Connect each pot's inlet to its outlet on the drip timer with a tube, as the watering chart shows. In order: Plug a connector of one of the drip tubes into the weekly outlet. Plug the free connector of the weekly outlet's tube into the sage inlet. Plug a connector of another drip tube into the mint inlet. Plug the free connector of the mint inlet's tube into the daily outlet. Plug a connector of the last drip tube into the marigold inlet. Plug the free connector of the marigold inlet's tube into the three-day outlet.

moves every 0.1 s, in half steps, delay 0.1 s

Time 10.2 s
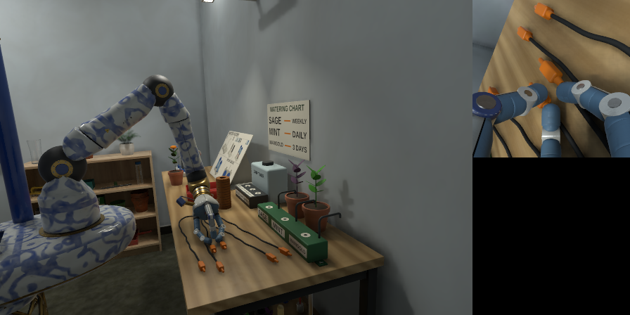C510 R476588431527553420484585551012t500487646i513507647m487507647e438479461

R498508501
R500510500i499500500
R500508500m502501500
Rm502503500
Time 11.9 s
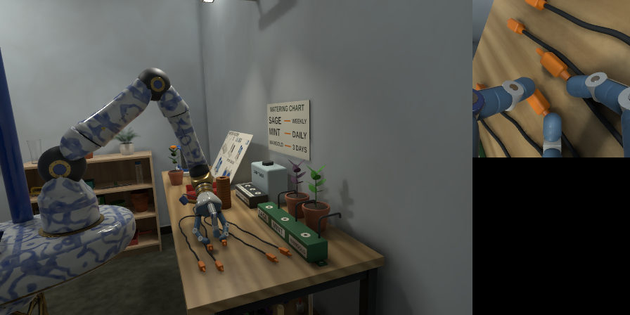C510 R479588432523565427480576562035t500475646i524511644m480513644e438475455

R518506507i505516504m489510505e508506491
R519506506i502515503
R518506504i498516502
R518508504i494515502m491508504
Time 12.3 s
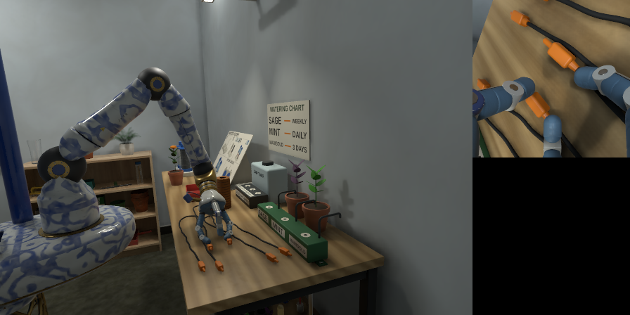C510 R481587433522566428479575562044t500475646i534513647m476515646e439475453

R516510505i490514501m492507503
R512510503i487514500m493506503
Ri484514500
Ri483514499m494506503
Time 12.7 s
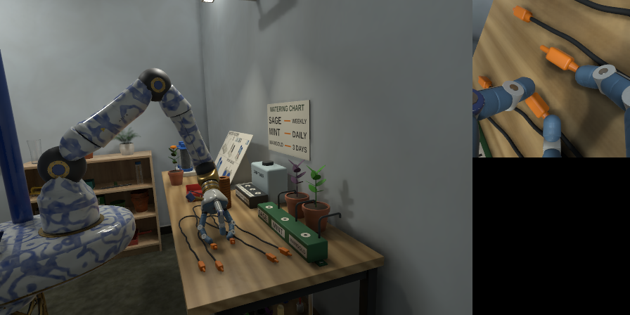C510 R483587433522566428479575562044t500475646i533513648m476515647e439475453

Ri482514499m494505503
Ri484514498
Ri486514497
Ri488514497m494505502
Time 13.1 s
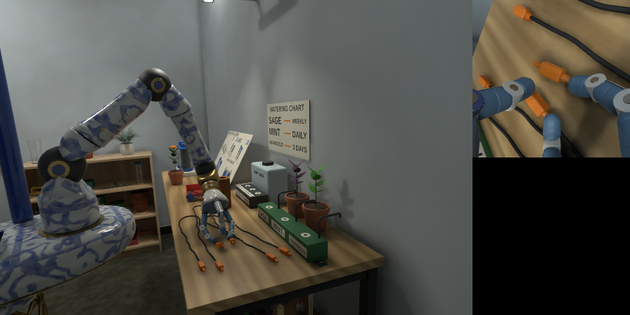C510 R483587433522566428479575562036t500475646i522513647m477514648e439475453

hold
Ri494513500m495505502
Ri497512501
R504508499502500499500i499512501
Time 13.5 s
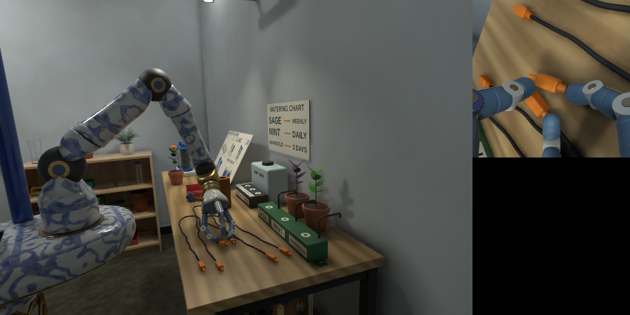C510 R483587433523566428479575562033t500475646i516514645m477514647e439475453

Ri500512501m495504501
R503502500i501511501
R500494500i502511502
R497488500i503510503m497503501
R498486501i505507502
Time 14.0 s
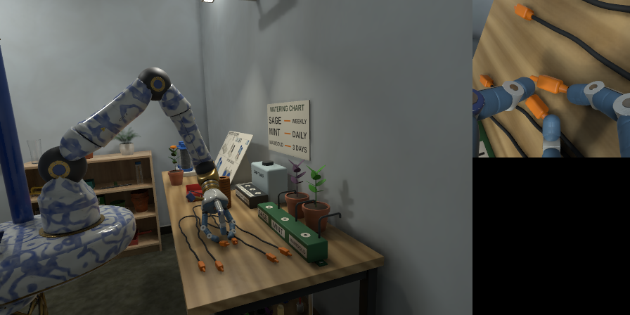C510 R483587433523566428479575563035t500475646i516516645m475515648e438474452

R497484502500498500500i506503502m503498499
R491482502499494498500i505500501m504496499
R478480504498484497500i503494500m504496499
R466474508495474496500i501491499m503498499
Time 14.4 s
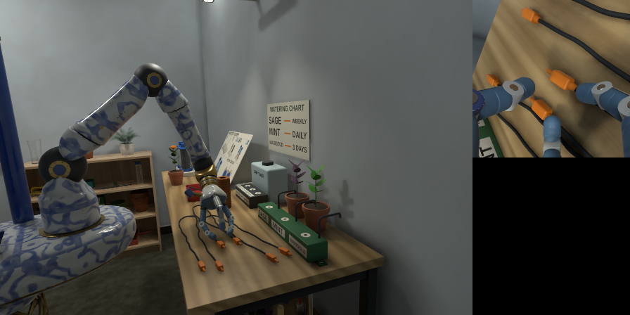C510 R482583434525566429478575562041t500475646i521523648m475515648e436471452

R465478506492474496500i500492499m502499499
R472488506493480498500i500495499
R484496505496488498500
R493498500497494500500
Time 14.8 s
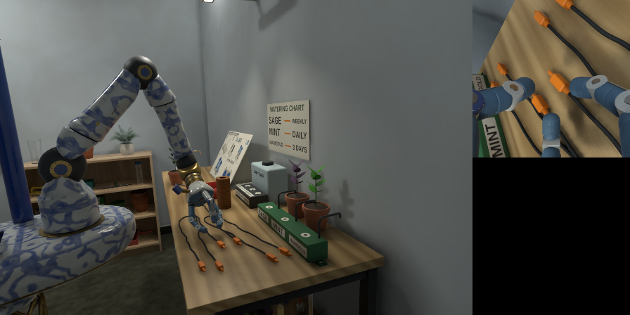C510 R476579435539562432470578554036t500475646i523514647m478513647e429466453

hold
hold
Ri499499500
R508506497500502500500m501499499
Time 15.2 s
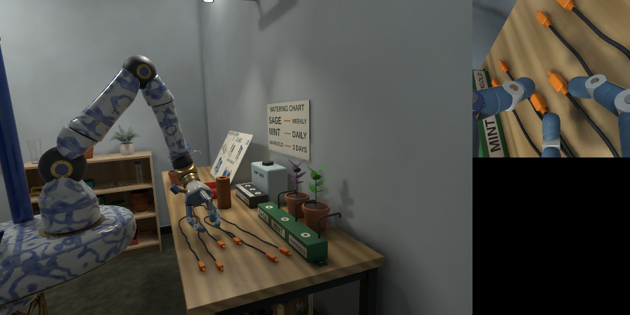C510 R475579435541561432468579552035t500475646i522513647m478513647e428465454

R514514492t500504498i493496497m507496497
R519524486501504502500t500501500i498499500m502499500
R523530481t500502499i496498498m503498499
R522530479502502499500t500507498i491494496m509495496
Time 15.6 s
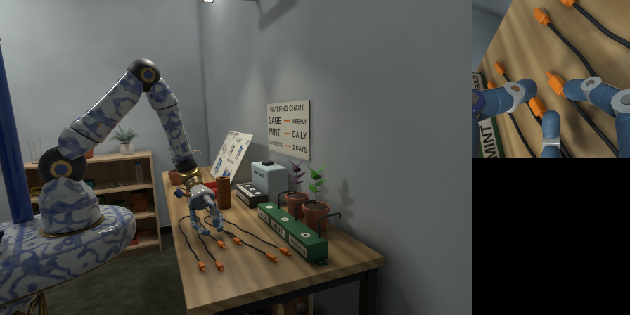C510 R478582433539562432469579553029t500477645i519511646m481511645e431468454

R517526483502502499500t500499500i500500501m500500501
R509520486t500504499i495497498m506497498
R506514491t500497502i506504503m495503503
R502510496
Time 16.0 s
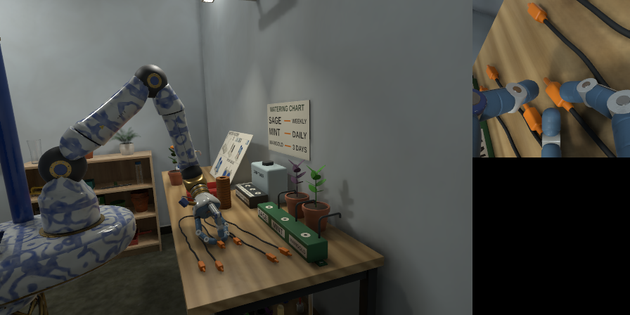C510 R481588429538562431470579554020t500479645i515508644m485509644e436472454

R500508497i505503502m495503502
R500504500t500499501
R500504500
Ri502502501m498502501
Ri502503501
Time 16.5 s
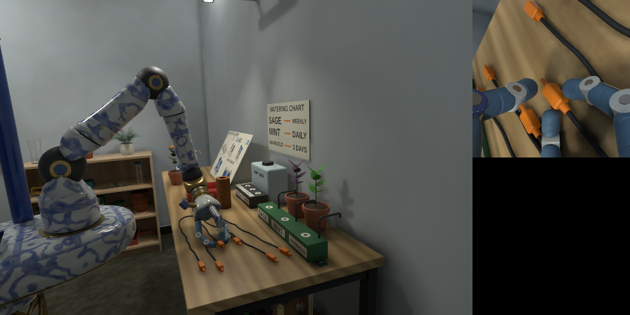C510 R481589429538562431470579554027t500477647i518509646m482509646e437473455

hold
Ri503504502m497503502
Rt500503500i499502501m500501501
Rt500509500i494498501m506498501
Rt500506500i497500500m503499500
Rt500505498i493497497m507497497
R500502500t500510495i485493493m515493493
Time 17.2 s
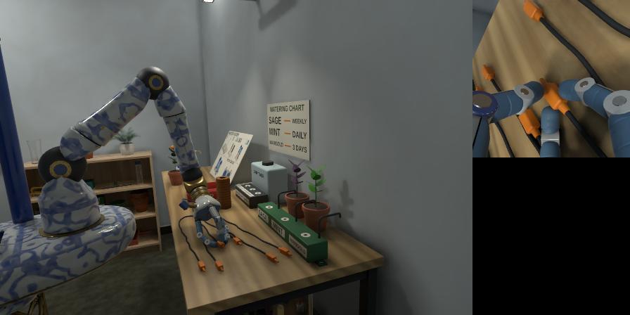C510 R482589429538562432470578554017t500484647i515508646m485508646e437474454

Rt500515492i480489488m520489488
Ri481490489
Rt500508496i481493489m519493489
hold
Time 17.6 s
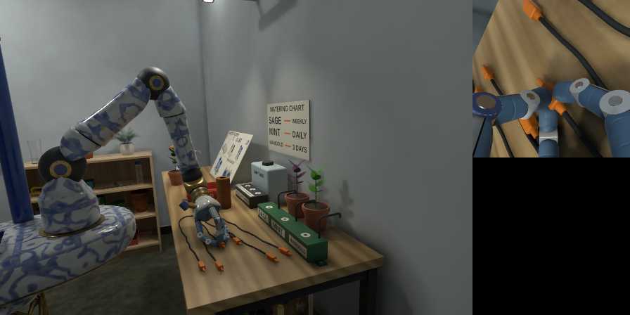C510 R482590429539562432470579554006t500492643i512504644m488504644e437474455

hold
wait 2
R500482500i480493488m520493488
R502460499
R506434495504504495500
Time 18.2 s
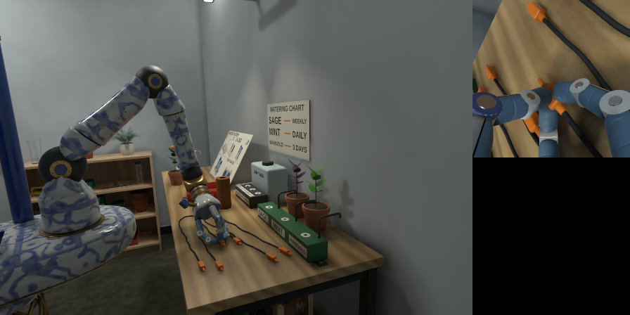C510 R482587429539562432470579554006t500492643i512504644m488504644e436473454

R514412495506508491500i479494488
R524398492511514484500m521494488
R534396489516520478500
R545400487520526473500
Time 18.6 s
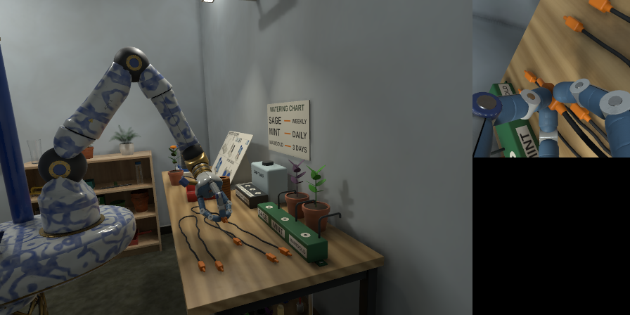C510 R486567428539563433482577562006t500492643i512504644m488504644e426461447

R552404486522530469500
R558410487525534467500
R562416486527536465500
R563420488528536464500
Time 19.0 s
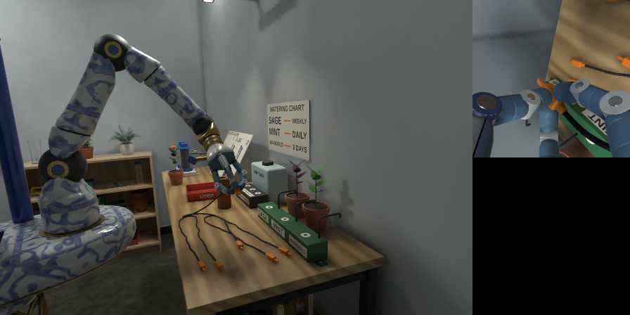C510 R497547425538566435515564575006t500492643i512504645m488504644e416454440

R562422494529536466500i478494488e501496482
R562420506529536469500e510502487
R559422523530534470500m521494488
R543442555531532472500t500506497i478494487
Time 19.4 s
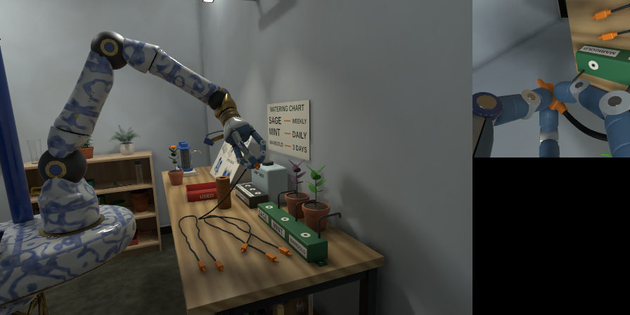C510 R509531425538570439546542578006t500492643i512504645m488504644e417453437

R525468584531530472500
R510498597530528473500
R500516597530528473500i477495487
R497522580526522478500m522494487
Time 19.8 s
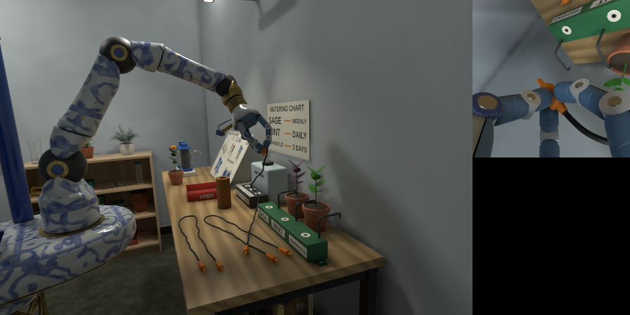C510 R516524444540576449572509569006t500492643i512504645m488504645e420455441

R496520558518516484500
R497512530510508493500
R499504508503502498500t500505497i477495486
hold
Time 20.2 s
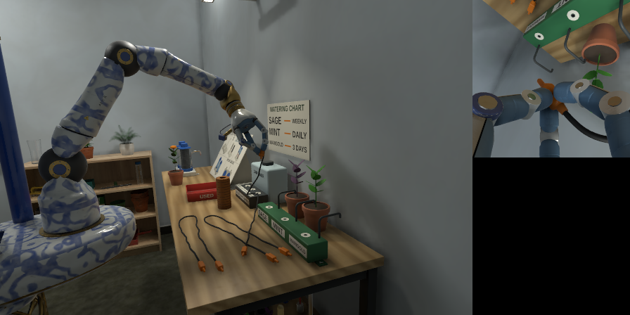C510 R515528454542578453579494561006t500493643i512504645m488504645e421457445

R500498500
R502498496502500499500
R508488477506504495500t500505498m523494487
R515474457513512490500
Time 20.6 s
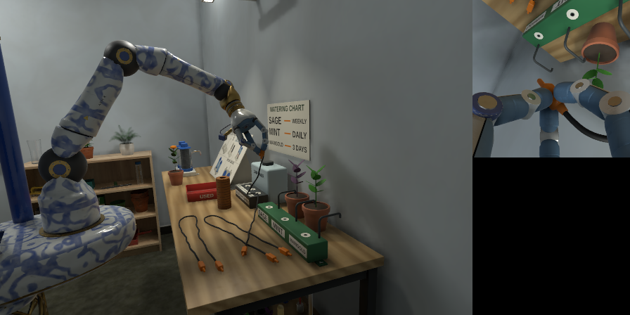C510 R516527453543578454579492561006t500493643i512504645m488504645e420457445

R516470448521520485500t500504498
R514472452529526479500
R501492484533530478500
R488516524533532478500i476495486m523494486
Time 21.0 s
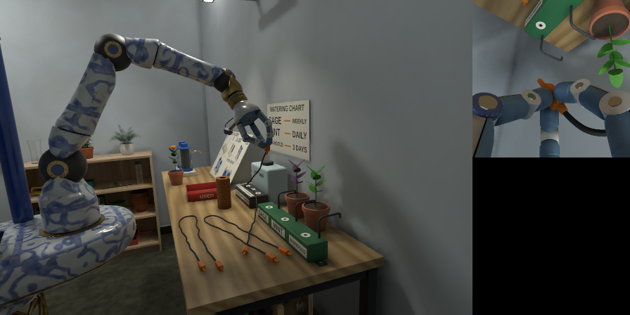C510 R519522444546579460586472543006t500492643i512504645m488505645e417454439

R475538561529530481500
R467550587525524484500
R465556598522520486500
R468556598520518490500
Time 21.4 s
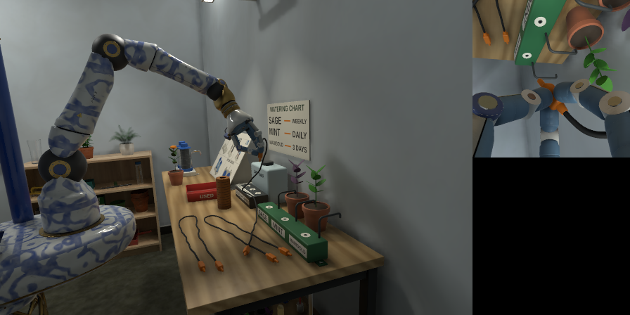C510 R513531459550581468587454518006t500492643i512504645m488505645e414453442

R474554599518516491500m523495486
R478554601518516491500t500503498e517522543
R483554602518516491500e522530546
R492552603518516491500
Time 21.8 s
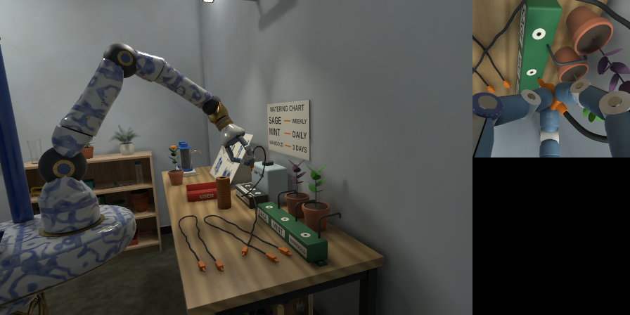C510 R508543481551581472584446499006t500492643i512504645m488505645e417457452

R503552605520516490500t500503499m523495487
R515552601522516489500i476496486
R527560587520516490500
R532568571517514493500
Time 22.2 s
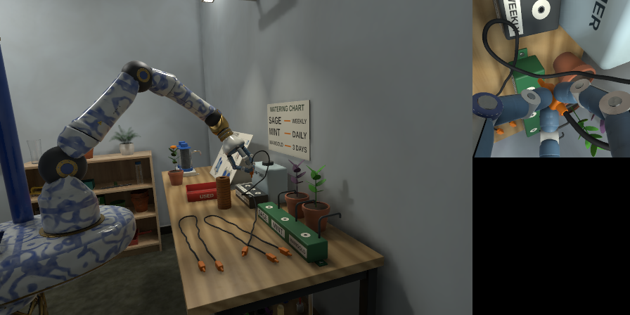C510 R509555503554581477579442480006t500492643i512505645m488505645e422467465

R524562542512508496500
R512548516
R506526501503500498500
R503508500t500502499
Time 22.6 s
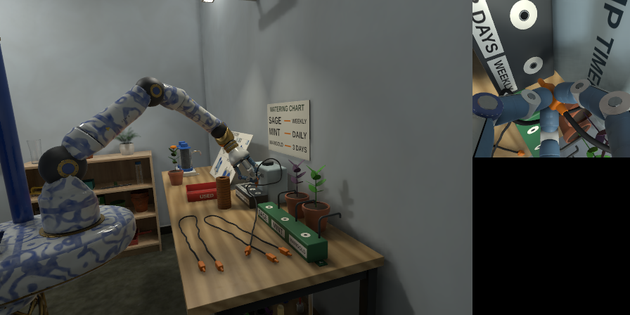C510 R514567511554581479576442472006t500492643i512505645m488505645e428478473

R500500500
hold
hold
Rm524496486
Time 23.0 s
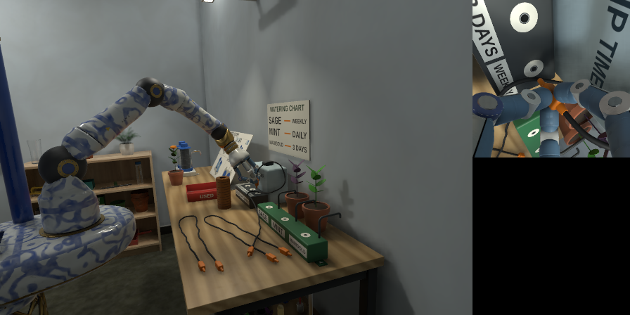C510 R514567511555581480576442472006t500492643i512505645m488505645e428478474

hold
hold
R500502500t500503499i473494483m526494484
R500506500499500498500i473493482m527493483
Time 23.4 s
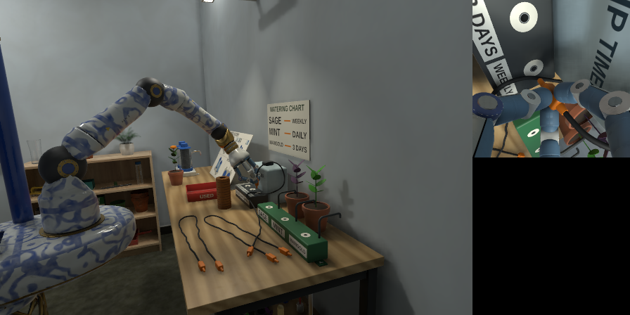C510 R514567511555581480576442472006t500492643i512505645m488505645e428478474

R501510502498500497500t500504498m527494483
R501512502496500495500i474494483m526494484
R502514499t500503498
R502514499498500497500
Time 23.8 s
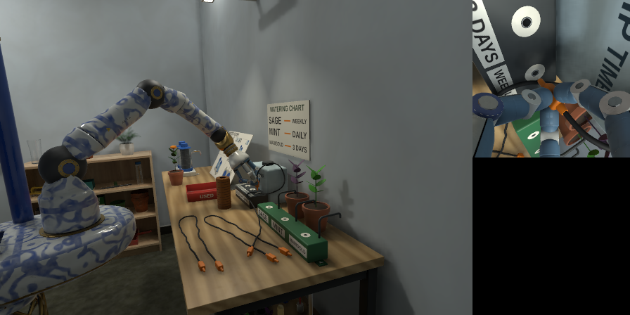C510 R514569511557580479575440473006t500492643i512505645m488505645e428480475

R500512500i473494483
R498508501
hold
Rm526495484
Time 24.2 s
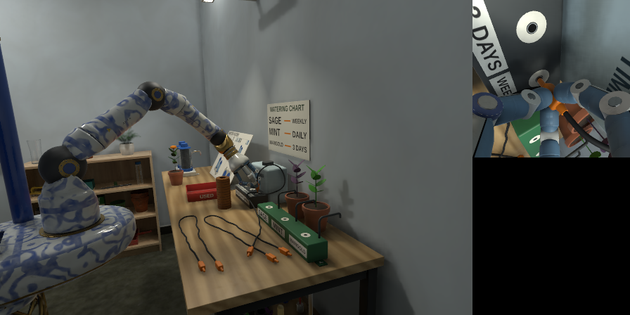C510 R514572511558579478574438473006t500492643i512505645m488505645e428481477

hold
Rt500502499
Rt500505498i469491478m531492479
R502502499t500507496i467490475m532490476
R502504499m533490475
R500506500m533491476
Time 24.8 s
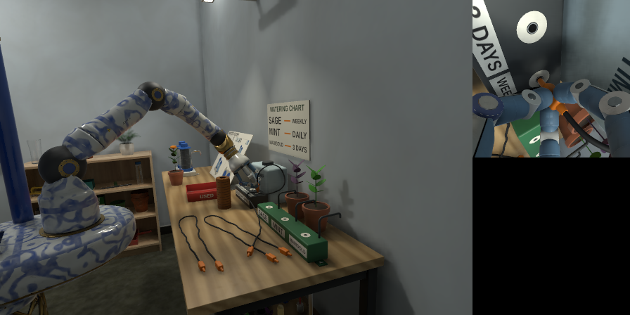C510 R514573511558579478574438473005t500493643i512504645m488504645e428481477

R498508501t500506497i468491477m531492478
R500510500
R500512500
R500514500
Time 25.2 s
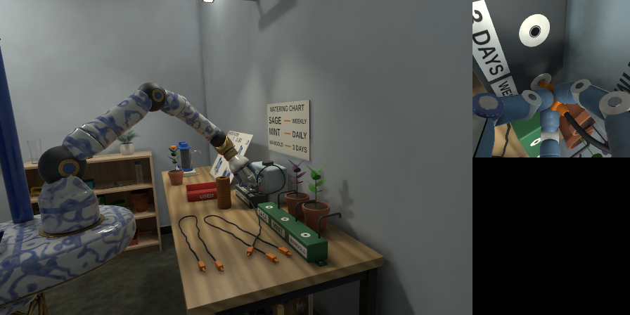C510 R514574511558578478574438473005t500493642i512505645m488505645e428482477

R500516500
Rt500505498i468491477
R502512499t500504498
R502514499
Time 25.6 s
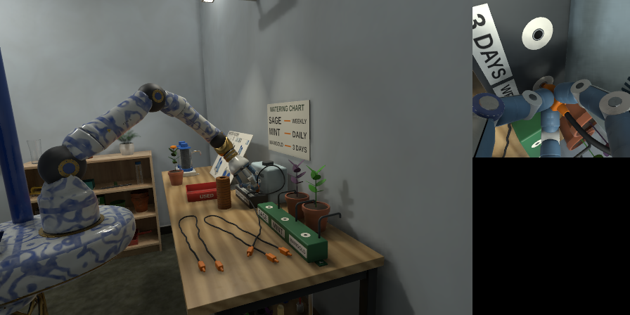C510 R514574511558578478574438473005t500494642i512505645m488505645e428483478

Ri468491476
hold
R502512499
hold
R503512498502500506500
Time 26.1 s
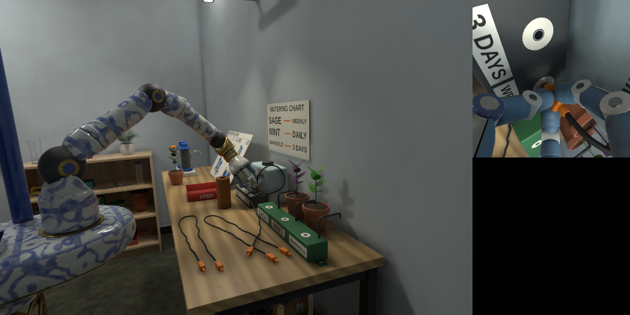C510 R514575511558578478574438473005t500494642i512505645m488506645e428483478

R503512498502500509500t500503499
R504512499502500509500
R504512499500500507500
R501514502494500502500
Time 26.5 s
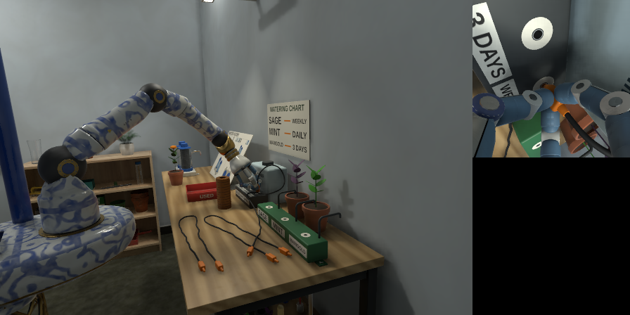C510 R514575511555581479576441473005t500494643i512505645m488506645e429483477

R500516503490500493500i468492476
R498516501495500486500
R496516498504500489500m532491477
R499514496512500499500t500502499
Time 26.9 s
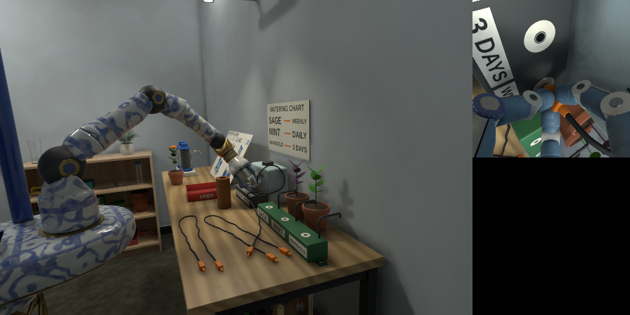C510 R514575512560576476572435475005t500494642i511506644m488506645e427484479

R504512495512500506500
R505512496504500509500t500501499
R504514499494500509500
R506514501495500506500
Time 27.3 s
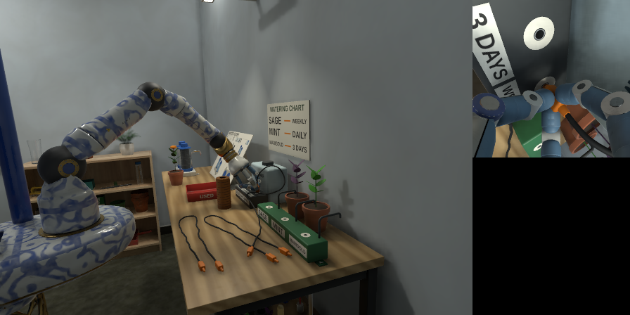C510 R514575511558579480574438472005t500494642i512506644m488506644e428482477

R503514500t500501500
hold
hold
R503514500497500502500
R501516502492500503500m532491477
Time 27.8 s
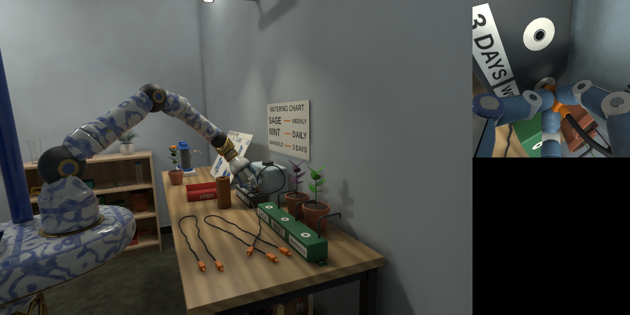C510 R514575511557579478575439473005t500494642i511506644m488506644e429483477

R501516502494500505500
R503516500495500504500e513514500
R500516500499500496500
R497518500503500488500
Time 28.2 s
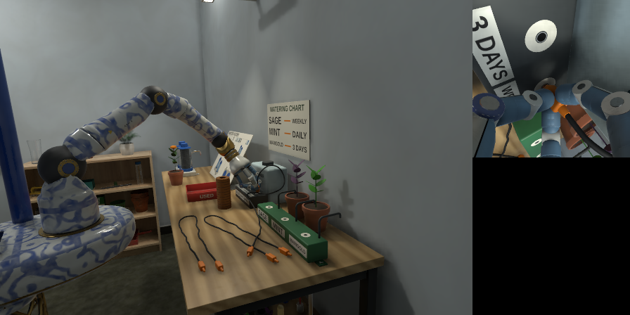C510 R514575512556579475576439476005t500494642i511506644m488506644e430485478

R498518497508500491500t500500501
R501516494513500500500t500512491i474485481m526485481
R505516494510500510500
R508516497503500515500
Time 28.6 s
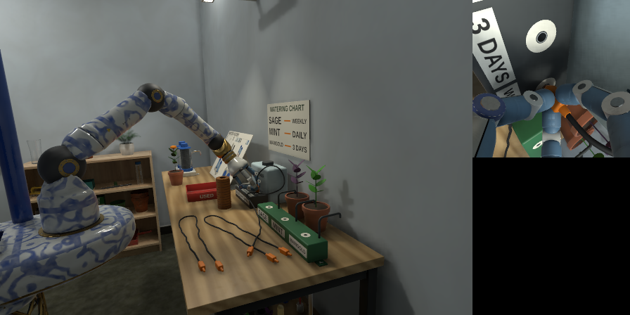C510 R514575511561577479572436472005t500495642i512506644m488507644e427482478

R506514501496500511500t500510493i473486481m527486481
R502512503491500502500
R501512502493500498500i473487481
hold
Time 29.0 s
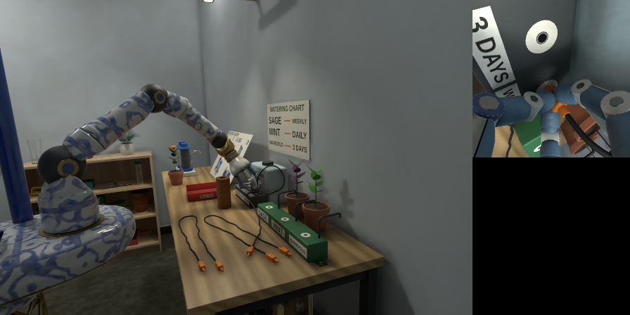C510 R514576511556579477575439473004t500495641i512505644m488505644e430484477

hold
R502502499
R502494499
R502492499
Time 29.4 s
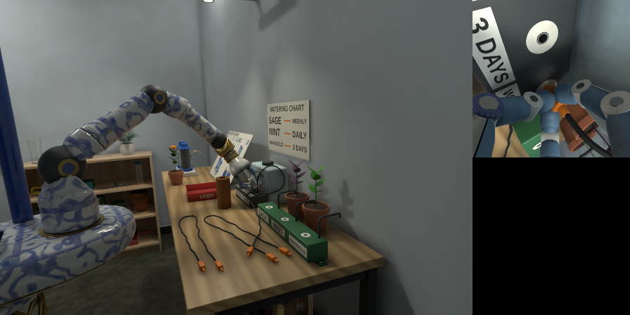C510 R514576511557579477575439474005t500495641i512505644m488505644e429484478

R500492500i473489481m527489481
hold
hold
R500492500t500513492i472491481m528491481
hold
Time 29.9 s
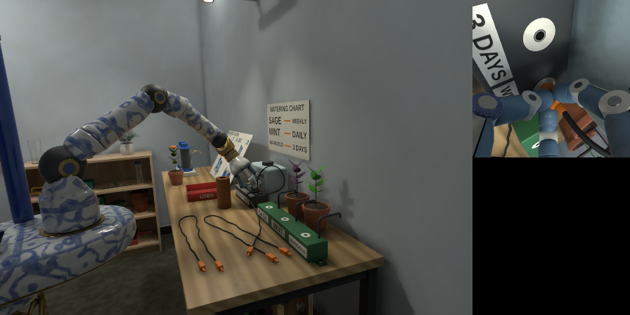C510 R514575511556579477575439474005t500493642i512503644m488503644e429483477

hold
R499498498
hold
hold
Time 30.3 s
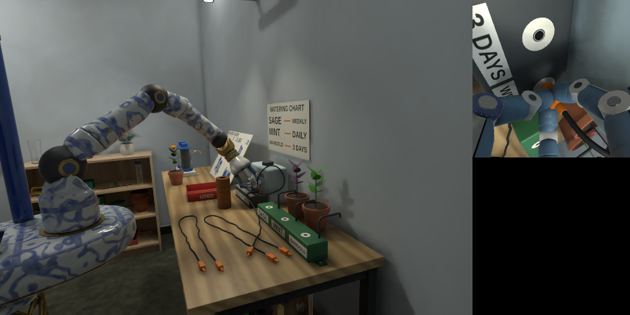C510 R515575511556579477575439474005t500493642i512503645m488503645e429483477

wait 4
Rt500512493i471490480m529491480
Rt500511493i473489480m527490481
Rt500505497i486495492m514496492
Rt500499500i499500500m500500501
Ri501501500m499501500
R500500500t500499500i501501500m499501500
Rt500498500i501501499m499501499
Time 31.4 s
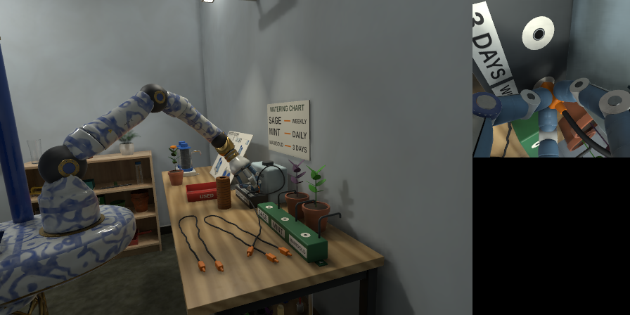C510 R515575511557579477575439474008t500492642i513504645m487504646e429483477

Ri501501500m499501500
Rt500498500i501502500m499502500
Ri501501500m499501500
R500498500
R498494501t500497501i501502500m499502500
R498492501t500494503i501503501m499503501
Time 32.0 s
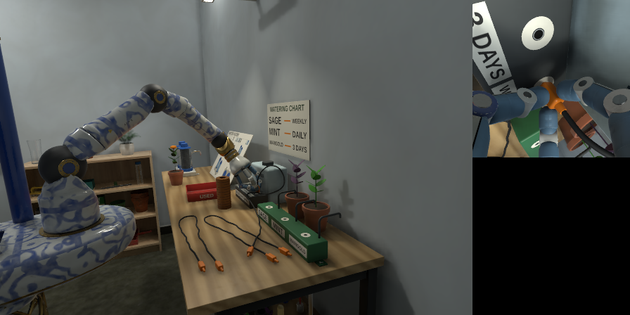C510 R515575511557579477575439474013t500489642i515506645m484506645e429483477

R500494500500496503500t500493503i502503501m499503501
R500492497500486510500t500494503i501503501m499503501
R502488496497474520500i501502501
R505484496496464525500t500498501
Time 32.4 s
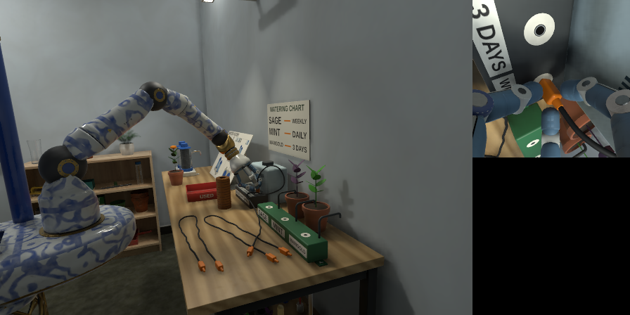C510 R514573511554582480580443480021t500482646i516509646m484509646e430482475

R505484496497460527500
R504482495500460527500
R505480496503460525500t500499500
R505482496504458522500
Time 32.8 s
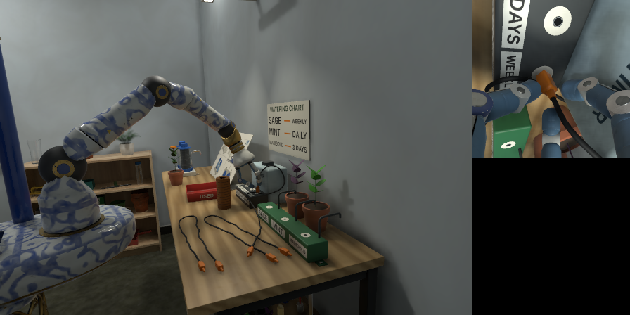C510 R515570511541591493591459506023t500481646i517510647m483510646e436479465

R505488496504456522500
R503494498504462519500
R503498498505468514500
R500500497503480508500
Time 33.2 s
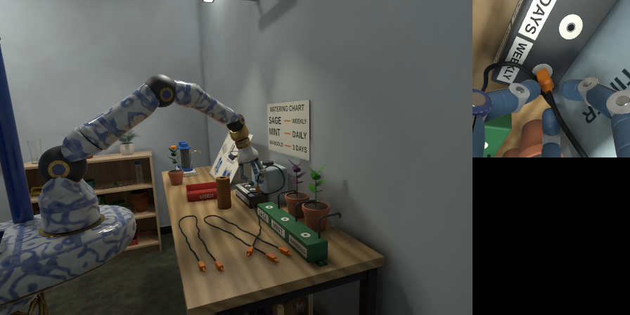C510 R515568511528596506590472533023t500480646i517510647m483510646e442480454

R500500497502492503500
hold
R500500500
Ri499500500
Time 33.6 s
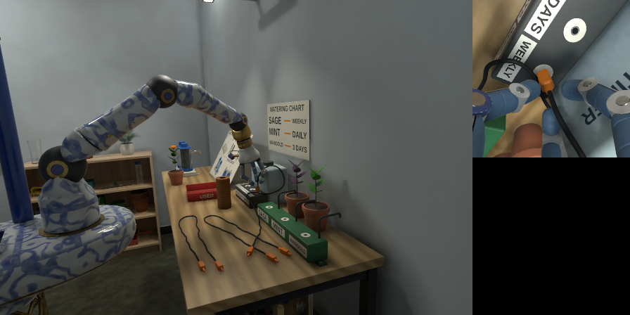C510 R515568510525596509588473538023t500480646i517510647m483510646e444480451

Rt500504500i496497500m504498500
hold
Rt500504500i496497500m504498500
Rt500504500i495498500m504498500
Rt500504500i495498500m504498500
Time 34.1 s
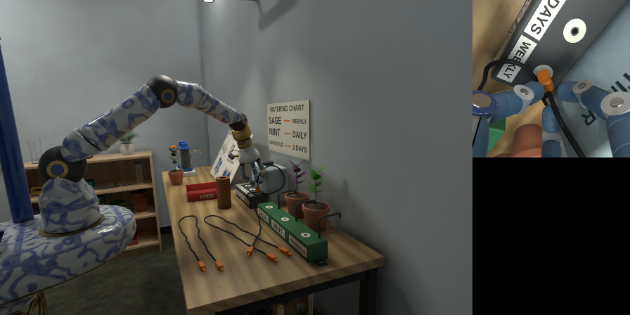C510 R515568510525596509588473538015t500484646i513507647m487508646e444480451

Rt500504500i495498500m504497500
Rt500504500i495497500m504497500
Rt500504500i495497500m504497500
Rt500504500i495497499m505497499
